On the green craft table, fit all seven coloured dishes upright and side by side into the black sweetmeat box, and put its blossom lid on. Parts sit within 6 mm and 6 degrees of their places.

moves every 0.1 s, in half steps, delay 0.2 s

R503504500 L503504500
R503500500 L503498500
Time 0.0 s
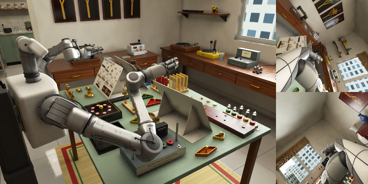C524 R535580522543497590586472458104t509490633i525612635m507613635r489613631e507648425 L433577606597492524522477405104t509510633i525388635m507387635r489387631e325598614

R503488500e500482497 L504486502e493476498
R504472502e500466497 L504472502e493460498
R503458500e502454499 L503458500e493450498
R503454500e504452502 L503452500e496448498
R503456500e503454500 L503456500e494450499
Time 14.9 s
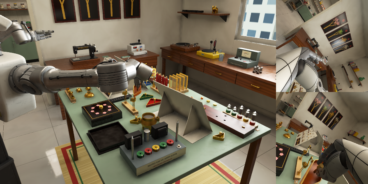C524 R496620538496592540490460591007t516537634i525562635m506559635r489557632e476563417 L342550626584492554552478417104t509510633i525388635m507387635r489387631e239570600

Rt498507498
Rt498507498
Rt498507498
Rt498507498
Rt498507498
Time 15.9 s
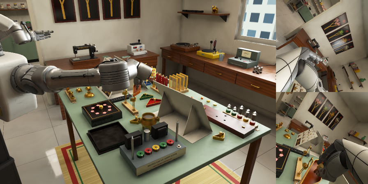C524 R495620540496592540490460591007t516537634i525562635m506559635r489556631e476562418 L341550627583492555552477418104t509510633i525388635m507387635r489387631e235569598

R462548479497492500500t498504499i500498500m501498500
R449564471494484499500t498504499m501499500
R443572467493478498500t498504499
R444578464490474497500t498504499i499498499
R444582464489474496500t498504499
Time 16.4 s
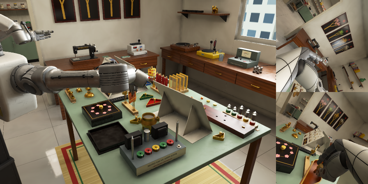C524 R486632536493593537482462591008t516537634i525562636m507560635r489556631e475563416 L341550628583492555552477418104t509510633i525388635m507387635r489387631e235569598

R448582466489474496500t498505499
R453584467492474496500t498505498e505544504
R456588468492474496500t498505498e506550505
R461588471492476496500t498505498m500498499e506548508
R468582477492480496500t498504499e504548509
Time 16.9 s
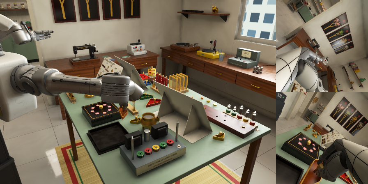C524 R473652528490596528461471587008t516537634i525562635m507560635r489556631e476573416 L341550628583492555552477418104t509510633i525388635m507387635r489387631e235569598

R478570484495484496500t498504499
R486556488t498504499
R494540492t498505499
R499520496t498505499
Rt498505499
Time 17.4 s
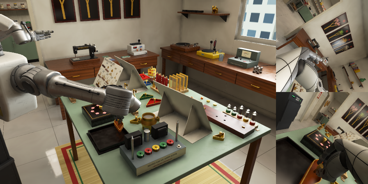C524 R465673522489597521446476581008t516536634i525562635m507559635r489556631e477586418 L341550628583492555552477418104t509510633i525388635m507387635r489387631e235569598

Rt498505498
Rt498505498
Rt498504498
Rt498504499
R502498496t498505499
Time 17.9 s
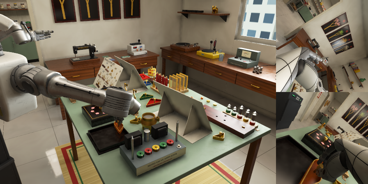C524 R465675522489597521447476581008t516537634i525562635m507559635r489556631e477588418 L341550628583492555552477418104t509510633i525388635m507387635r489387631e235569598

R502496493t498505499
R502498493t498505499
Rt498505499
Rt498505499
Rt498505499
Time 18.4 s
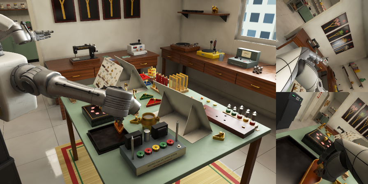C524 R465674521489597521447476581008t516537634i525562635m507559635r489556631e476587417 L341550628583492555552477418104t509510633i525388635m507387635r489387631e235569598

R500500497497500500500t498505498
R500502503490498497500t498505498
R499504508484496495500t498505498
R499510508486496495500t498504499
R498516501t498504499
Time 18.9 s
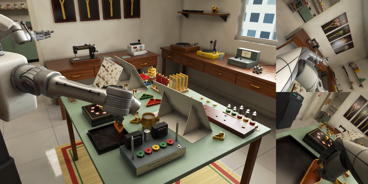C524 R465675522491598516445481582008t516537634i525562635m507559635r489556631e477587419 L341550627583492555553477418104t509510633i525388635m507387635r489387631e235569598

R500518497t498504499
R502518496t498505499
R503518498t498505499
R504518499t498505499
R504516499t498505498
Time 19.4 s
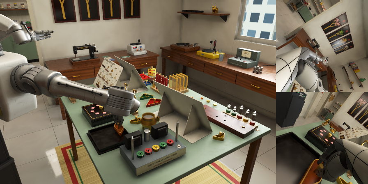C524 R465679522492599512444486582008t516537634i525562635m507559635r489556631e478590422 L341550627583492555552477418104t509510633i525388635m507387635r489387631e235569598

R502514499t498505498
R502510499t498505498
Rt498505499
Rt498504499
Rt498504499
